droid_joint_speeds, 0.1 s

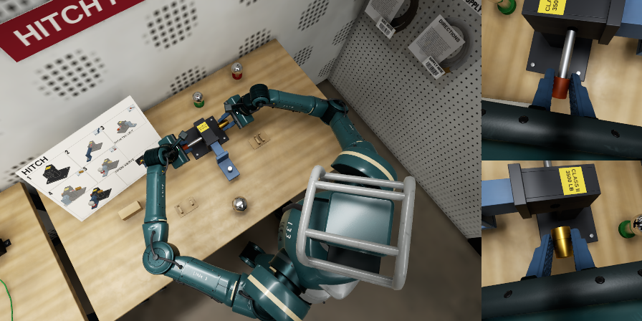R joints 48 40 -40 103 -112 76 -35, 538 -135 113, 37 49 -79, 92 -26 28, 26. L joints 83 24 -86 69 -74 61 -71, 585 23 99, 9 -56 -82, -93 25 -28, 22. Torso joints 404. Base. Camera 174 213 1179, 20 -25 -95, -76 -65 1

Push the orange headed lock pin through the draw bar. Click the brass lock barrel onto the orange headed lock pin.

[0.00, 0.00, 0.00, 0.01, 0.00, 0.00, 0.01, 0.86, 0.02, -0.11, -0.03, 0.01, -0.05, -0.03, 0.13, 0.90, 0.000, 0.000, -0.002, -0.01]
